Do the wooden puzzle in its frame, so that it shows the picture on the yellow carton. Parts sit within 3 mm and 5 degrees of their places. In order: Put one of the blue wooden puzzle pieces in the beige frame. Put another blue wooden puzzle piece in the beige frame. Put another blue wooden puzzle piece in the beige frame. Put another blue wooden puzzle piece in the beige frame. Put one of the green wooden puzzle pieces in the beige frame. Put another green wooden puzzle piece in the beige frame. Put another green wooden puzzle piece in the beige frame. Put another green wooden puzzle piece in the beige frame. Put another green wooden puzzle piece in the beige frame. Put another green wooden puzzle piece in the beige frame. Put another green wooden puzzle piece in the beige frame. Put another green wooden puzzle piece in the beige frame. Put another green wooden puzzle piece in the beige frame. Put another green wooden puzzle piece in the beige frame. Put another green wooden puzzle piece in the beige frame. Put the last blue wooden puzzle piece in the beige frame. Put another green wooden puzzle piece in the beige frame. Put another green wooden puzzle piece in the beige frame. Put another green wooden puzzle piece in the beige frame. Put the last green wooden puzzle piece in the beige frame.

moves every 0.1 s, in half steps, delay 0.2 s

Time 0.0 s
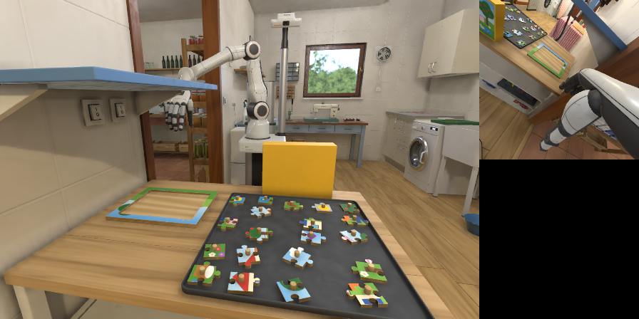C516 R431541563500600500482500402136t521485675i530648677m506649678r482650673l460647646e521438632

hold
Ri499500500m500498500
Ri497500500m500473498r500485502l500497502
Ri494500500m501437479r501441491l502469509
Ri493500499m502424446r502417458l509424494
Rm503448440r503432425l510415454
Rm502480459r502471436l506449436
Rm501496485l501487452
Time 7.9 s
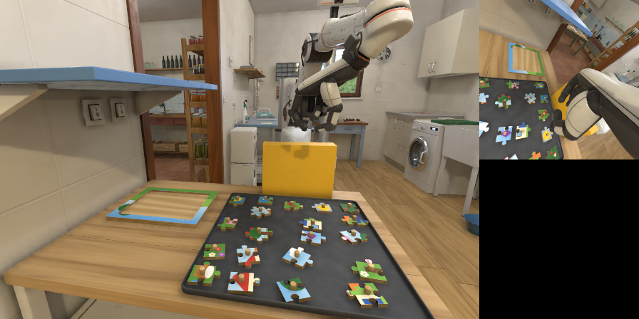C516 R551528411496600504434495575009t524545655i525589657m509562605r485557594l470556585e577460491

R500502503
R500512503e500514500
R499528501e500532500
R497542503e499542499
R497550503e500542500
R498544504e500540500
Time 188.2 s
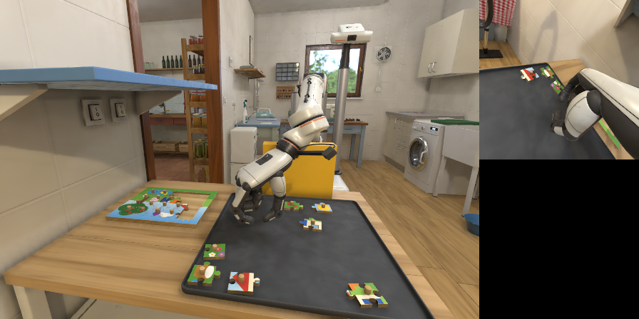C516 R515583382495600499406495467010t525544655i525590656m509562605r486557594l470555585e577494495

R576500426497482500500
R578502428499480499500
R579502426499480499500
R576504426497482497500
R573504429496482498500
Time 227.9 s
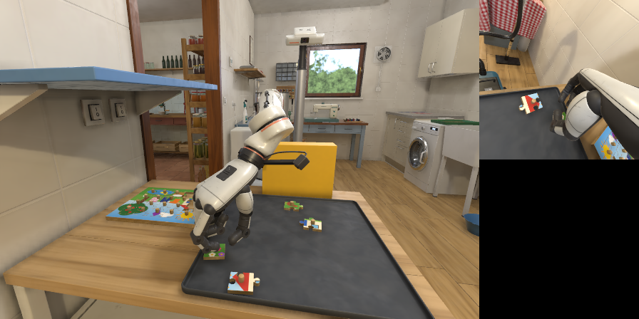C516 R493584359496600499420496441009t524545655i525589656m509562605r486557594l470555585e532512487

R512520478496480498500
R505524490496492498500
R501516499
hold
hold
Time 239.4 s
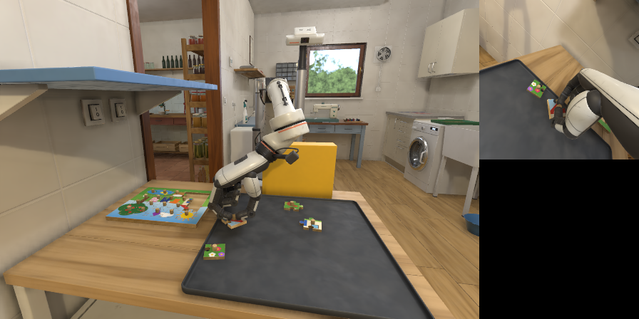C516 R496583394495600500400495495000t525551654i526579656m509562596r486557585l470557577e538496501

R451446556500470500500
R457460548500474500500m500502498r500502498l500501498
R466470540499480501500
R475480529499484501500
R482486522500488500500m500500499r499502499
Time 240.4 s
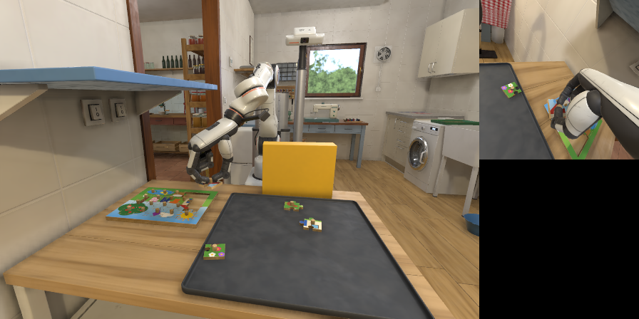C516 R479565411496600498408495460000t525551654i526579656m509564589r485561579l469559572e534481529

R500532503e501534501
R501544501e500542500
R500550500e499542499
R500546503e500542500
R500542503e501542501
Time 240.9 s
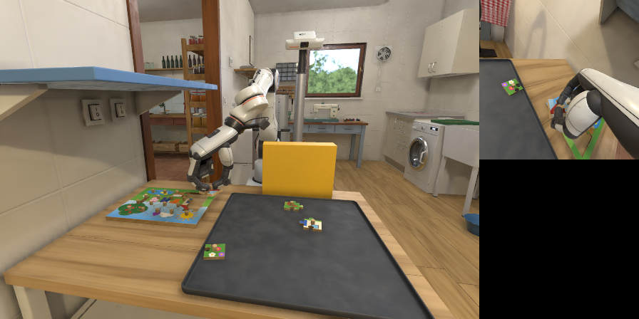C516 R479572411496600499408495461000t525551654i526579656m509564589r485561579l469559572e534487528

R500534503e501540501
R500534500e501540501
R500524500e500538503
R500510503
hold
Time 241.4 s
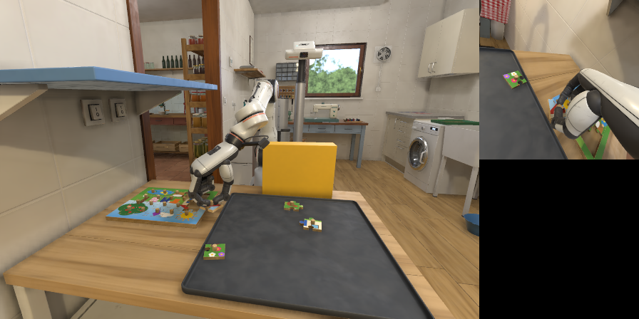C516 R479584411495600498408495461000t525551654i526579656m509564589r485561579l469559572e534499528

hold
hold
hold
R488494514500492500500
R475488529500484500500
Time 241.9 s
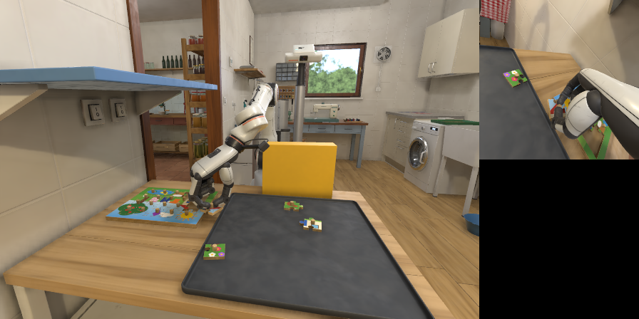C516 R479585411496600498408495461000t525551654i526579656m509564589r485561579l469559572e534501529

R459484547497474500500
R448488559499466499500
R442498564500464500500
R445508562500464500500
R456518549497472500500
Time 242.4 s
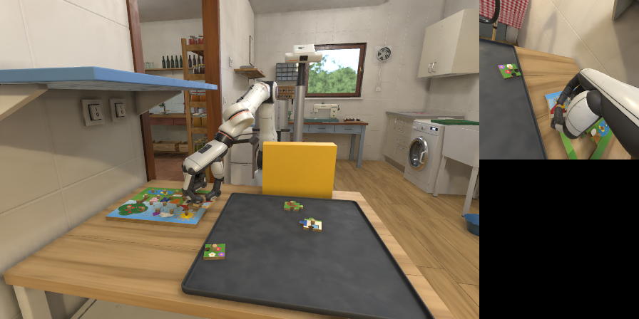C516 R471583419496600498417496444000t525551654i526579656m509564589r485561579l469559572e534499539

R469524534497482500500
R484526518500490500500
R496524507
R500520503
R501514501
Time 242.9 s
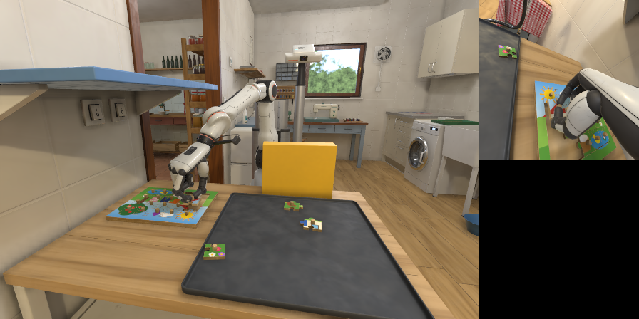C516 R461588430497600496432495427000t525551654i526579656m509564589r485561579l469559572e534497545

hold
hold
hold
hold
hold
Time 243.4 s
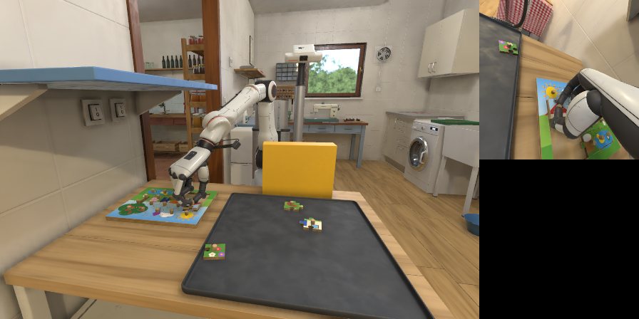C516 R461592430497600496432495427000t525551654i526579656m509564589r485561579l469559572e533498545

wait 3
R499500501
R497502500
R500506500
R500508500
R501508501
R500506503
R501506501
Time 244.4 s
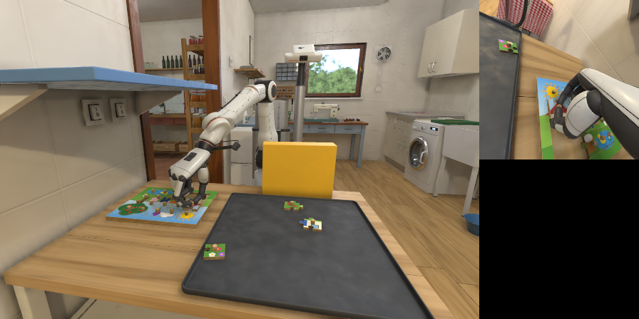C516 R460593430497600496432495427000t525551654i526579656m509564589r485561579l469559572e533498544

R501506501
R501506501
R499504501
R499504501
R501498501
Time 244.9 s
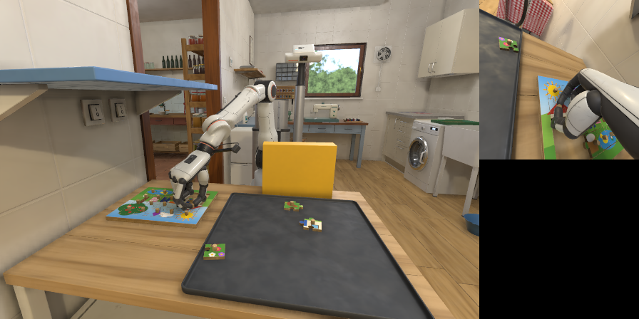C516 R461595430497600496432495427000t525551654i526579656m509564589r485561579l469559572e533498544

R501498501
hold
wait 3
Rt500503499i501497499
R499496501t500500499i500499500
Rt500499500i500501500
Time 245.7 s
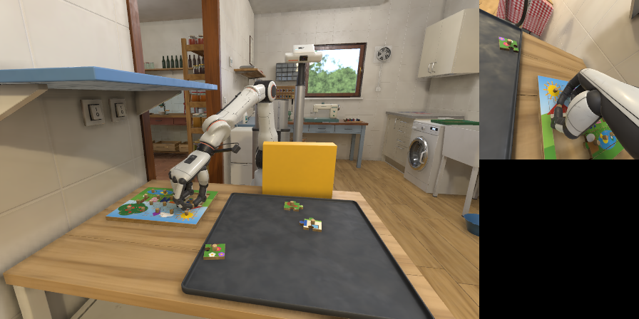C516 R461595430497600496432495427000t525551654i526579656m509564589r485561579l469559572e533498544

R501496501t500499500i499502500
R501496501t500498500i499502500
R501492501t500497500i500503500
R501478501t500493500i499508499m500498506r500498505l501498505
R506462500500502500500t500496500m500497510l500498504
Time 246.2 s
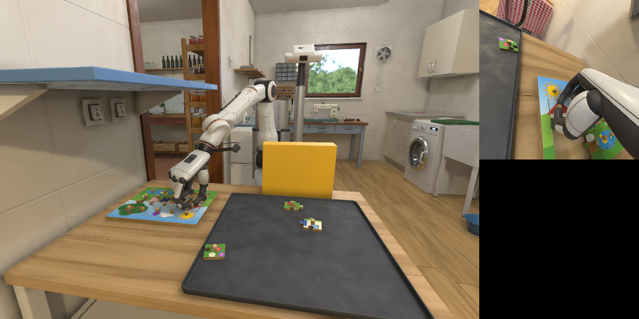C516 R460594430497600496432495427002t524549654i526581657m509564589r485561579l469559572e533498544

R536454491500512500500i499505500m500497511r500497509l501498508
R569458483500524500500m500500509r500499506l501499504
R590472479500532500500m500501506r500500505
R600484475500536500500m500501503r500500503l500500502
R603492473501536501500m500501502r500500503
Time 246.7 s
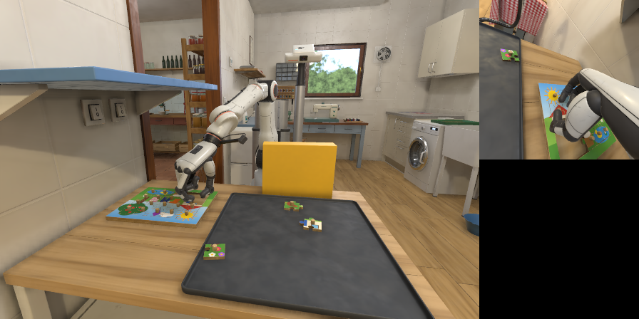C516 R468586428497600496426495433010t524544654i525589656m509560601r486558589l469556580e536497547

R603494473503536500500r500500503l500500502
R606496473501536499500r500499502l501500502
R601500474501534499500l501500502
R601502474503536497500
R604502474503536497500l501499502
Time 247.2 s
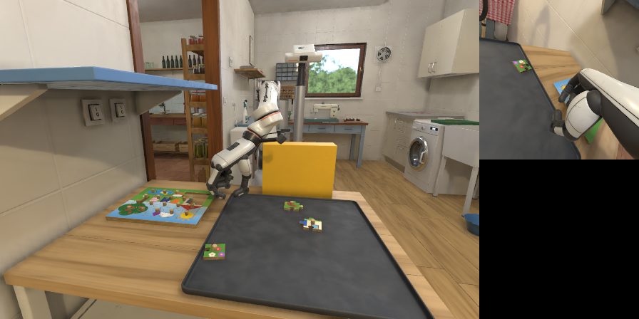C516 R496582422495600497407494463011t524544654i525589657m509562605r486558593l469556582e539498542

R604502474503536497500
R606504473500536497500
R604506474500536497500
R603508475503536497500
R604508474503536497500
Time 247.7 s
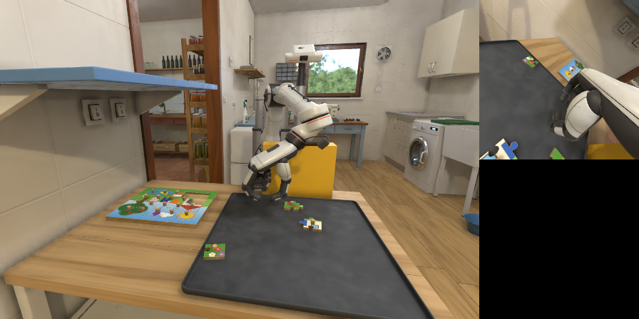C516 R524583415494600499400494497011t524544654i525589657m509562605r486557594l470555585e546503523

R601510474503534497500
R584512479502528496500
R564516484500522497500
R537520493500514497500
R514524498
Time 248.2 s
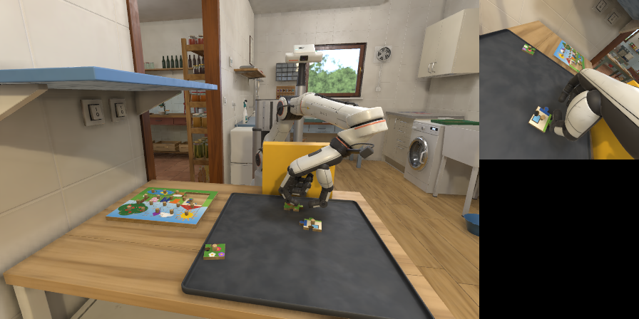C516 R550585409494600501404494528011t524544654i525589657m509562605r486557594l470555585e557517503

R503516500
hold
hold
hold
hold
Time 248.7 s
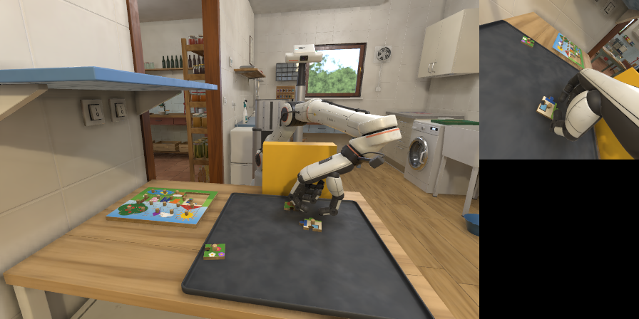C516 R556589407495600502406495534011t524544654i525589657m509562605r486557594l470555585e560521498

hold
R497498503
hold
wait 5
R493512490t500505500i501495500
R489524480
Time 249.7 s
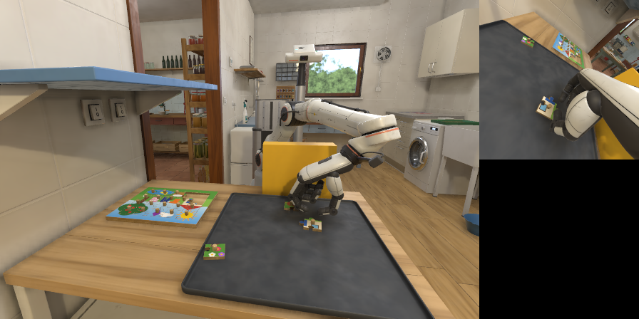C516 R555589407495600502406495534011t524544654i525589657m509562605r486557594l470555585e560521499

R491526478i500495500
R495516486t500502500i500495500
R496508496i500495500
R497502500t500502501i501495500
Rt500503501i501495500
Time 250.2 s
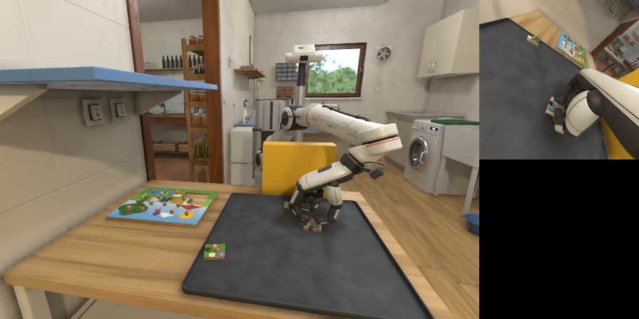C516 R554594403495600502406495534002t524549654i525583657m509562605r486557594l470555585e560525494

Rt500499500i500499499
Rt500502498i500497498m499500499r500500499l500500499
Rt501505497i501495497m500500495r500500496l501500496
R499494501t501507497i501494497
R499474501m500500495r500500496l501501496
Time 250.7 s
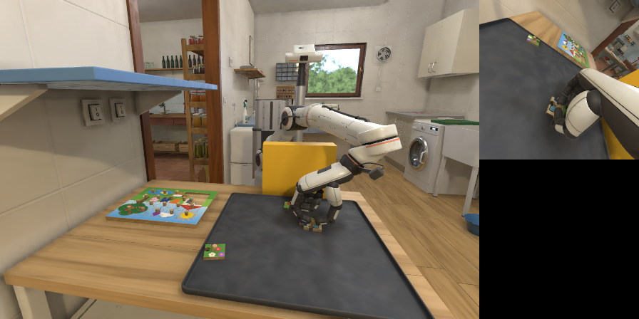C516 R554595403495600502406495534000t524550654i526579657m509562604r486557593l470555584e560525494

R494456505t501507497i501493497m500500496r500500496l501501496
R464450520m500500496r500501496
R432458533500498500500m500500496r500501496l500501497
R411472542500496500500m500500496r500501496l500501497
R406486546500496500500m500500496r500501496l500501497
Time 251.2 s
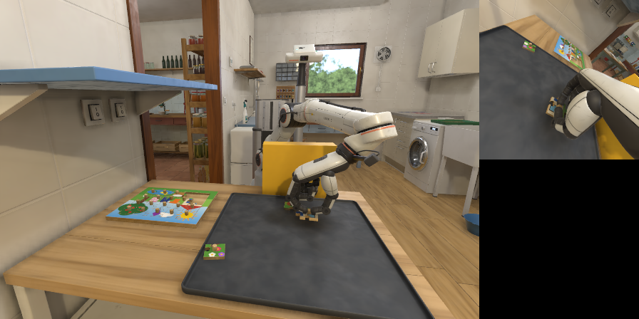C516 R548586405495600501406495534000t525551654i526578656m509562596r486557586l470556578e558522497

R402492547501496501500m500500496r500501496l500501497
R402492547501496501500
R403494546m500502498r499502498l500501498
R403494546500496503500
R402496547500496503500
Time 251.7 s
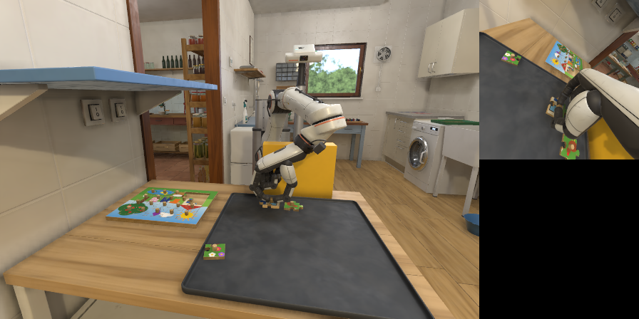C516 R523583417496600501405496530000t525551654i526578656m509562590r486558581l469558573e547509512

R403498549500496503500m500500499r500502499l500501500
R403500546500496503500
R405500547
R402500547501498501500
R403502546501496501500
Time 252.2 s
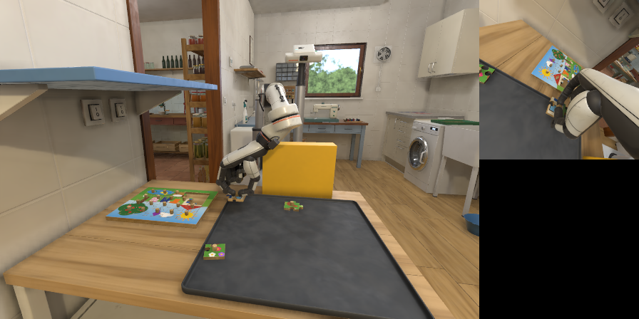C516 R496583429496600501403496526000t525551654i526578656m509564589r486561579l469560572e539502525

R403504546500496503500
R403506546500496503500
R419510539
R440514529500498503500
R468520516
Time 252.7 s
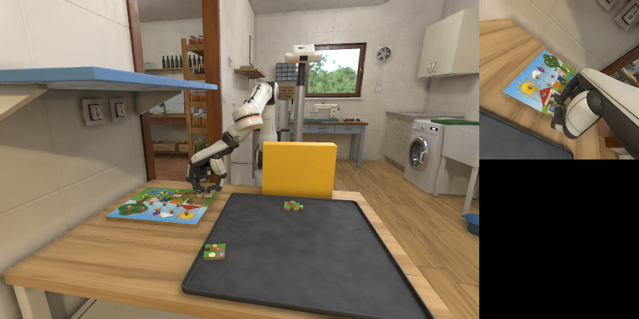C516 R470585440496600501403496522000t525551654i526578656m509564589r486561579l469560572e535500534

R487524507
R497522500
R500516500
R501508501
hold
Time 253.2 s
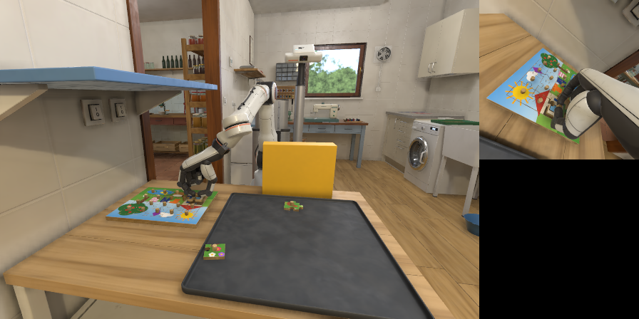C516 R463590443496600501402495522000t525551654i526578656m509564589r486561579l469560572e533500535

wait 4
R501500501
hold
hold
R501498501
hold
hold
hold
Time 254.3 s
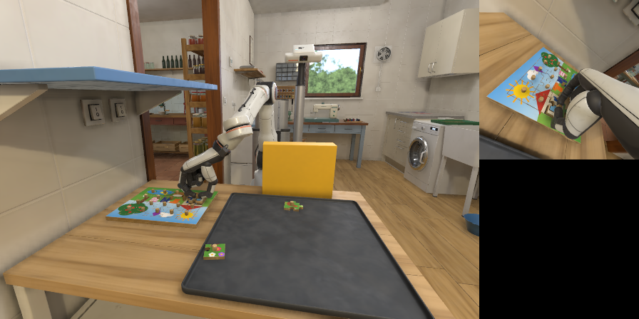C516 R464591443495600501403495522000t525551654i526578656m509564589r486561579l469560572e533500534

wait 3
R500500500500504500500
R500502500500506500500
R500506500
R500508503
R500508503
R501506501
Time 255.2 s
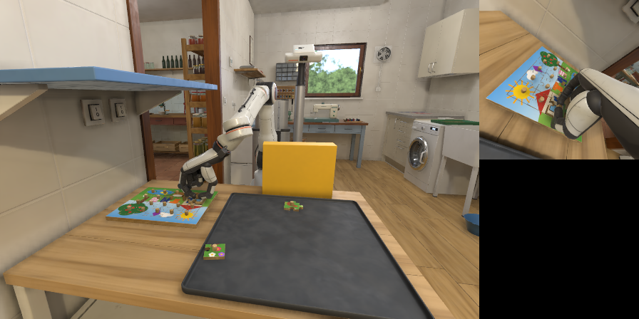C516 R463592443495600501403495524000t525551654i526578656m509564589r486561579l469560572e533500533

R501508501
R501506501
R501504501
R499504501
hold
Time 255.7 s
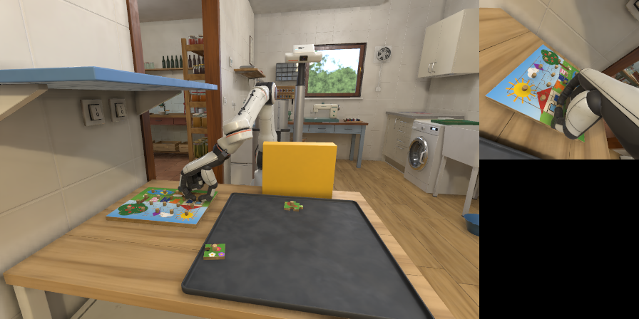C516 R464595443495600501403495524000t524551654i526578656m509564589r486561579l469560572e532500532

R501498501
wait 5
Rt501504498i501496498
R499496501t500501500i500499500
Rt500499500i500501500
R501496501t500499500i500501500
R501496501t500498499i500502499
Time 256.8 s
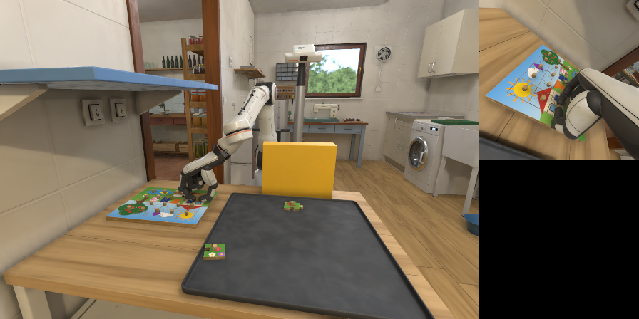C516 R463595443495600501403495524000t524551654i526579657m509564589r486561579l469560572e532500532

R500492503t500497500i499502500
R500476503t500493500i499509500m500499505r500498503l501498503
R503458500500496500500t500495501m500498510r500499505l500498504
R519446496500478500500t500498501m500497511r500496507l501497508
R534444496500458500500m499500509r500498508l500499505
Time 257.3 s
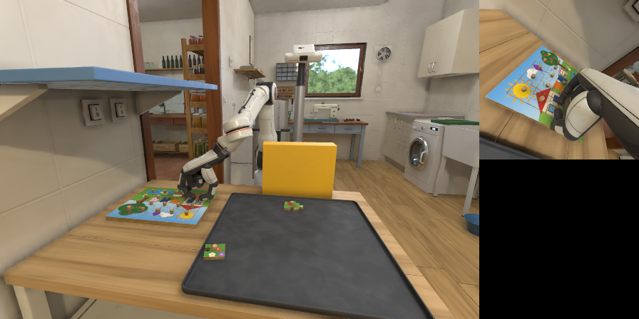C516 R464592443495600501403495524006t524546654i525584657m509563590r486560580l469559573e533500533

R544452495500448500500t500501500m499500506r500499506l500501504
R544468495500444500500r500501505l501500502
R546478493499442499500m500500503r500500503l501500502
R546480493497442500500r500500503
R546482493497442500500l500499502
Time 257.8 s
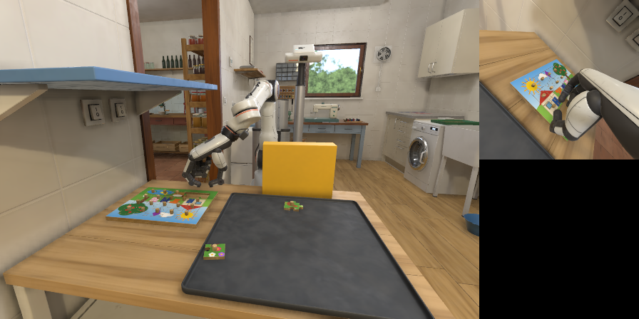C516 R472580441495600500401495487010t524544655i525590657m509561604r486558591l469557581e538497548

R546486493499442499500
R546490493499444499500
R544494492497444497500l501499501
R543496493497444497500
R543498493499444499500
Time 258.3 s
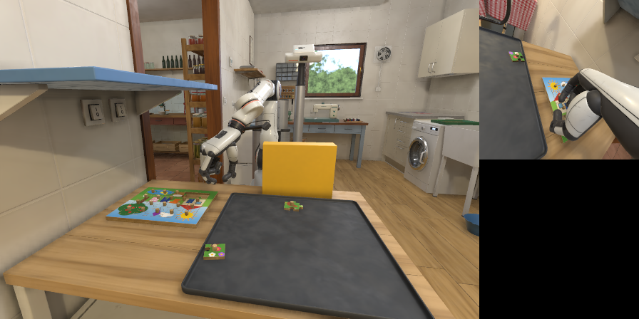C516 R485576439495600498423495437010t524544655i525590657m509561605r486557594l469556584e543497563

R543500493499446499500
R541500492497448497500
R540502493499448496500
R541504492499448496500
R541506492499446496500
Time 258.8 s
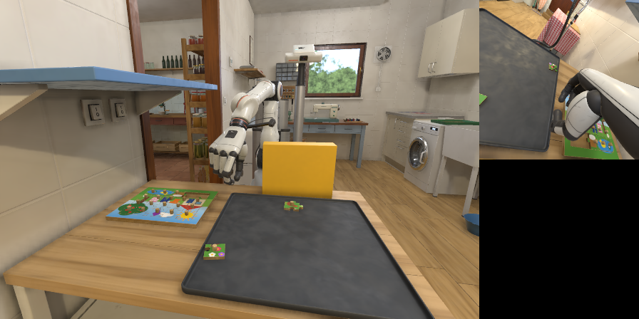C516 R497575437497600496464495407010t524544655i525590657m509561605r486557594l470555584e545497567

R543508490500444497500
R543508490500444497500
R544510492499444496500
R546510490499442496500
R546510490500442497500
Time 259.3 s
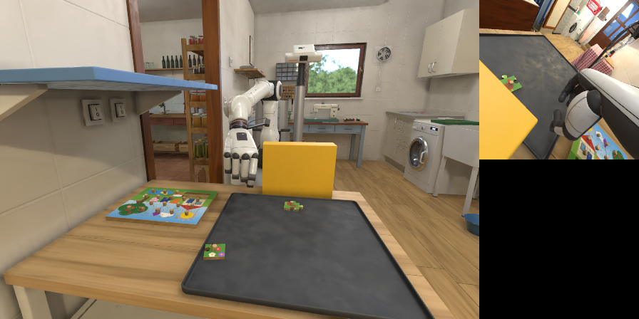C516 R509577435499600496515496401010t524544655i525590657m509561605r486557594l470555584e543496562

R543510490502444496500
R546512490502442496500
R546512490502442496500
R546512490502442496500
R546512490503444497500
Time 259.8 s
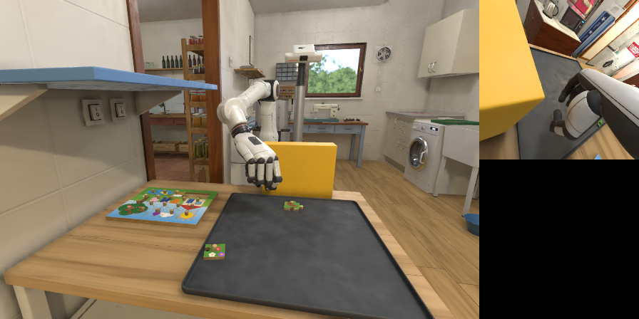C516 R521580432502600496564496424010t524544655i525590657m509561605r486557594l470555584e537497549

R546512490501442499500
R546510490501442499500
R546510490503442497500
R547510492503444497500
R546510493503444497500
